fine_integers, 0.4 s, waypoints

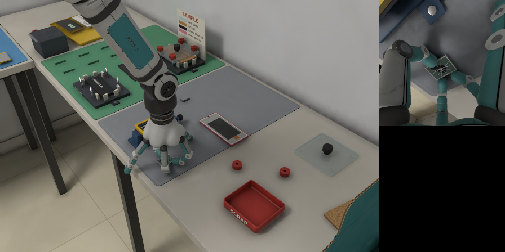R 534 228 4, 0 0 -100, 42 -91 0, 33, tips 0 -25 133, 103 -34 137, 14 20 132, -13 20 132, -102 -33 138. Camera 464 -505 706, 14 77 -62, 98 -21 -3
53388,22809,368,-30654,-6727,-28,3281,0,-2478,13296,10343,-3359,13726,1368,2005,13199,-1344,2008,13206,-10186,-3271,13814

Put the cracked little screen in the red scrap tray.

53389,22848,2282,-30651,-6720,33,1767,0,-1872,12947,9410,-3018,14318,1251,1561,12964,-1344,1498,13018,-9053,-2941,14449
